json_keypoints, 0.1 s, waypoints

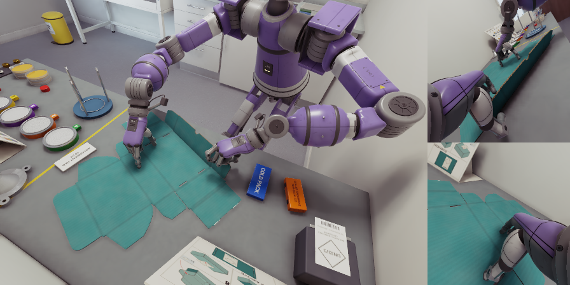R 657 -66 815, -7 15 -99, 90 45 1, 63, tips 16 -7 123, 15 98 126, 6 44 74, -10 40 66. L 508 147 835, 21 -14 -97, -81 53 -25, 31, tips 15 -15 108, 16 -79 109, 6 -43 74, -10 -40 66. Base. Camera 844 378 1378, -53 -42 -74, -68 73 8
{"right": {"points": [665.5, -83.8, 933.5, 620.2, -84.1, 814.9, 694.3, -47.2, 815.4], "thumb": [16.5, -7.1, 123.0], "index": [15.5, 97.5, 125.6], "middle": [6.0, 43.9, 74.0], "ring": [-10.1, 40.0, 66.2]}, "left": {"points": [482.9, 163.7, 951.2, 487.1, 160.6, 828.6, 528.6, 133.2, 841.4], "thumb": [15.5, -14.8, 107.8], "index": [15.6, -78.8, 108.8], "middle": [6.1, -43.4, 74.2], "ring": [-9.9, -40.1, 66.0]}, "base": [0.0, 0.0, 0.000]}

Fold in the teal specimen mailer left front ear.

{"right": {"points": [662.0, -83.1, 921.4, 617.6, -83.7, 802.8, 689.7, -47.1, 803.1], "thumb": [19.1, -7.1, 123.0], "index": [16.4, 92.3, 126.6], "middle": [6.0, 43.9, 73.9], "ring": [-10.1, 40.0, 66.1]}, "left": {"points": [482.7, 162.3, 950.6, 486.1, 159.7, 828.0, 527.6, 132.6, 840.4], "thumb": [15.6, -14.7, 107.8], "index": [15.2, -78.7, 108.8], "middle": [6.2, -43.5, 73.9], "ring": [-9.9, -40.1, 65.7]}, "base": [-0.2, 0.2, 0.000]}
